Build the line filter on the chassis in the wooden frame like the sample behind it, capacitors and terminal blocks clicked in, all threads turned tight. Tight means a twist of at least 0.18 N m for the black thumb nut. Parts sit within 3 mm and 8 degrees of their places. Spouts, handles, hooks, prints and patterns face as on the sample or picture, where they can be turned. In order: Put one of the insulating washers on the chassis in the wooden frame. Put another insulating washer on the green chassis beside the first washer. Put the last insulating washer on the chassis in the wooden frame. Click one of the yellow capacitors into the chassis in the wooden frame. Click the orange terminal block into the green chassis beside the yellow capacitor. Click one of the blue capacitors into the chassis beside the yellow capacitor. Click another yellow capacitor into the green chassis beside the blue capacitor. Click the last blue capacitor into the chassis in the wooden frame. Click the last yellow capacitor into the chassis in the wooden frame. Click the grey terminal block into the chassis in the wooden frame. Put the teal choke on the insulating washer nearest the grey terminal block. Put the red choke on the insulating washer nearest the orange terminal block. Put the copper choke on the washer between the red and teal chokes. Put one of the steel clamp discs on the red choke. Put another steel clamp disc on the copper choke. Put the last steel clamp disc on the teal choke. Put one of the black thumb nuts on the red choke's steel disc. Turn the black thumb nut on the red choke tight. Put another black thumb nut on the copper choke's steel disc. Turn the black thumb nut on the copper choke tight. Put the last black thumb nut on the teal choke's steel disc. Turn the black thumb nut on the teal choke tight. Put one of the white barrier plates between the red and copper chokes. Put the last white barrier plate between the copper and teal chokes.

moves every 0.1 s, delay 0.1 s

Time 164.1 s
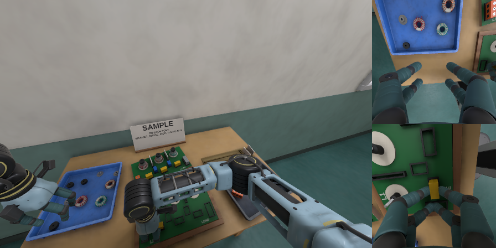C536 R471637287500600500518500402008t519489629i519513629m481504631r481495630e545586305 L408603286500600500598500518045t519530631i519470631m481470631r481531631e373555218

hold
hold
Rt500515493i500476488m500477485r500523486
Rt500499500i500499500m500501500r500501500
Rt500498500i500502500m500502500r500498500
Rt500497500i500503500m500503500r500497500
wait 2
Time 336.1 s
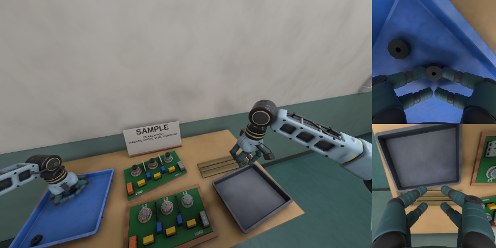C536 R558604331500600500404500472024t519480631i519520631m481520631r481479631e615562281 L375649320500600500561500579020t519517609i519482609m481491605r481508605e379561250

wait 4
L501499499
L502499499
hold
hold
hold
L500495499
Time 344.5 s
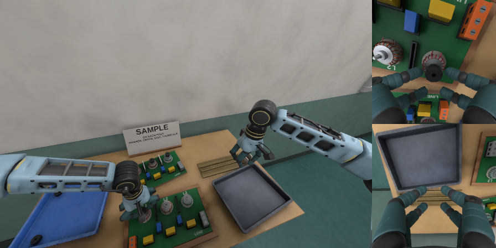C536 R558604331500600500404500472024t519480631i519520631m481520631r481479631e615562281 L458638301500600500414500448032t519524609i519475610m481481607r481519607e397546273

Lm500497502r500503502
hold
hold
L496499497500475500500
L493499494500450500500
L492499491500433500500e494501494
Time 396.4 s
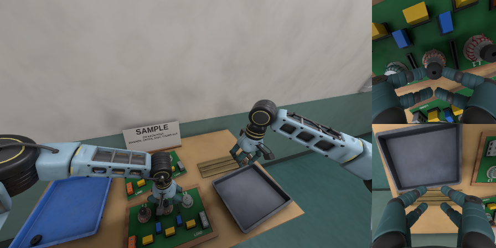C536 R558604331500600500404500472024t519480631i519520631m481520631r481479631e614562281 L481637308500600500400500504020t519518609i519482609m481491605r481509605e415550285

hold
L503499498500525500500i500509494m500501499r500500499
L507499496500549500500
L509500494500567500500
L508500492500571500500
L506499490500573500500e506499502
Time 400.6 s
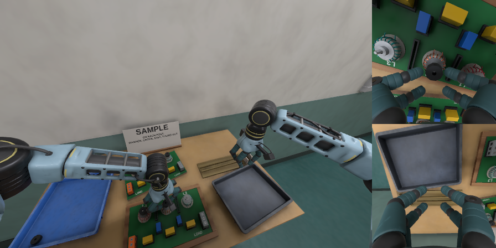C536 R558604331500600500404500472024t519480631i519520631m481520631r481479631e614562281 L478638307500600500424500435031t519523609i519476609m481478609r481522609e412550284

L496500488500427500500
L498500488500427500500
L501499488500427500500
L503499488500427500500
L506500489500427500500e504500502
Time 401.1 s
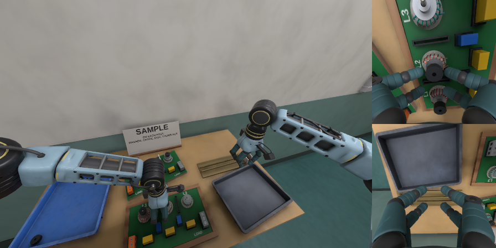C536 R558604331500600500404500472024t519480631i519520631m481520631r481479631e614562281 L476638302500600500524500403031t519523609i519476609m481477609r481523609e410549283

L507500491500427500500e506500503
L509500493500427500500e508502504
L510499495500427500500e508502504
L511500497500427500500
L510500500500427500500
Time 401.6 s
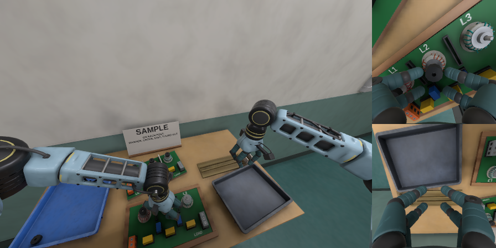C536 R558604331500600500404500472024t519480631i519520631m481520631r481479631e614562281 L480638299500600500598500480031t519523609i519476609m481477609r481523609e413550284

L510500503500427500500
L509499505501427500500
L508499507501427500500e507501503
L506500508501427500500e507501503
L503500510500427500500e504502502
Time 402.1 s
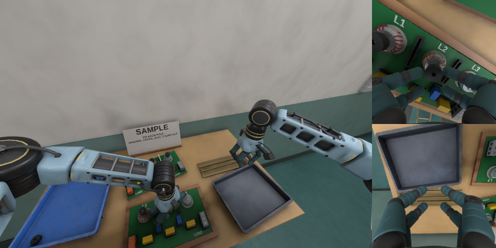C536 R558604331500600500404500472024t519480631i519520631m481520631r481479631e614562281 L484638301500600500561500579031t519523609i519476609m481477609r481523609e416551286

L500499511500427500500e502501501
L498500510500427500500
L496499510501427500500
L494499508501427500500
L491499507500427500500
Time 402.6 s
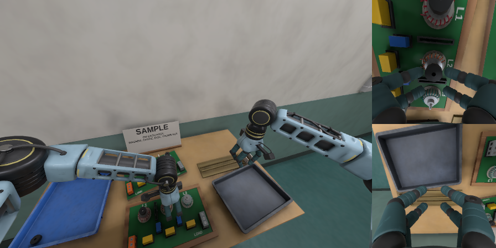C536 R558603331500600500404500472024t519480631i519520631m481520631r481479631e614562281 L485638306500600500455500589031t519523609i519476609m481477609r481523609e418552286

L489500505500427499500
L489500503500431499500t500495500i500506500m500505500r500495500e493498497
L492500501500452500500i500510500
L496499500500476500500t500495500i500505500r500495500
Li500499500m500505500r500495500
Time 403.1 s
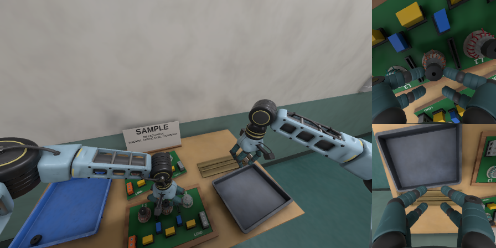C536 R558603331500600500404500472024t519480631i519520631m481520631r481479631e615562281 L481638308500600500400500507023t519520609i519480609m481480609r481520609e415551285

Lt500500499m500505500r500495500
L499500499t500499499i500501499m500502500r500498500
Lt500497498i500506497m500502498r500498498
Lt500495497i500509495m500504496r500496496
Lt500493496i500511494m500506495r500493495
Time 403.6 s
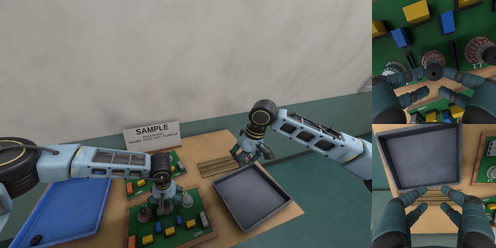C536 R558603331500600500404500472024t519480631i519520631m481520631r481479631e614562281 L481638308500600500400500501021t519519609i519481609m481485608r481515608e415551285

Lr500495497
L500499499500504500500i500510495m500504499
L503499498500524500500m500502500
L507499497500548500500r500499500
L509499495500565500500
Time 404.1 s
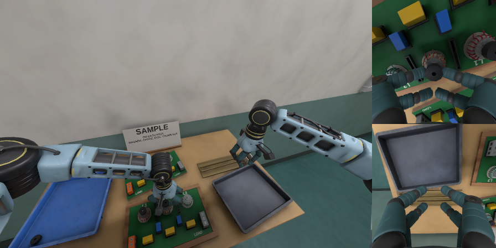C536 R558603331500600500404500472024t519480631i519520631m481520631r481479631e614562281 L482638308500600500401500517020t519518608i519482609m481491604r481509604e415551285

L509499493500571500500
L507499490501573500500
L505500489501573500500e503497501
L503500488500573500500
L500499488500573500500
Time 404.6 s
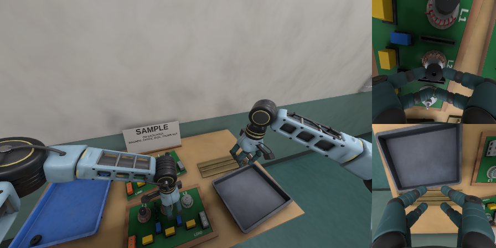C536 R558603331500600500404500472024t519480631i519520631m481520631r481479631e614562281 L485638305500600500469500595019t519518608i519482609m481491604r481509604e417552286

L497499488500573500500
L495500488500573500500
L493500489500573500500e496496498
L491500491500573500500
L489499493500573500500
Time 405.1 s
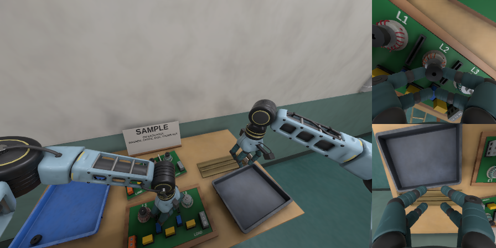C536 R558604331500600500404500472024t519480631i519520631m481520631r481479631e614563281 L484638300500600500572500569020t519518608i519482609m481491604r481509604e416551286

L488499496500573500500
L487500498500573500500
L488500501500573500500
L488500503500573500500e492497496
L489500506500573500500e495496497
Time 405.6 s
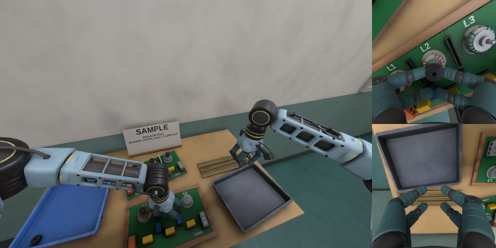C536 R558604331500600500404500472024t519480631i519520631m481520631r481479631e614562281 L479638299500600500594500465019t519518608i519482609m481491604r481509604e412550284

L491500508500573500500e497497498
L493499509500572500500e499499499
L496499510500572500500
L498500511500573500500
L501500511500573500500
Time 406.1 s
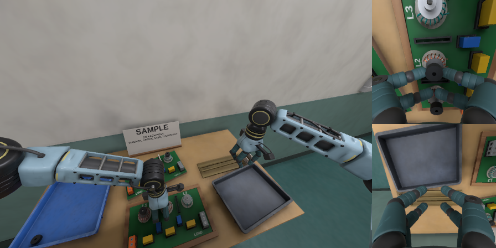C536 R558604331500600500404500472024t519480631i519520631m481520631r481479631e615562281 L476638303500600500510500401019t519518608i519482609m481491604r481509604e411549283

L503500510500573500500
L506500509500573500500
L507500507500569500500t500495498i500507496e508501504
L505500504500548500500t500498499i500503499
L503499501500525500500t500501500i500499500m500499500r500501500
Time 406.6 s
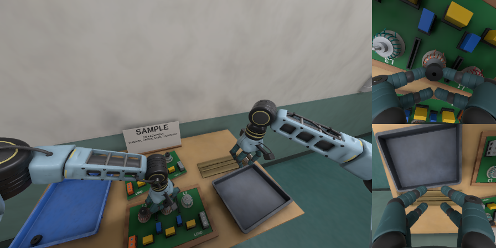C536 R558604331500600500404500472024t519480631i519520631m481520631r481479631e615562281 L478638307500600500417500444020t519518609i519482609m481491604r481509604e413551284

Lt500503500i500497500m500497500r500503500
Lt500505500i500495500m500494501r500506501
L499500499t500506500i500494499m500489502r500511502
Lt500503500i500497499m500490503r500511503
Lt500500501i500499500m500492503r500508503
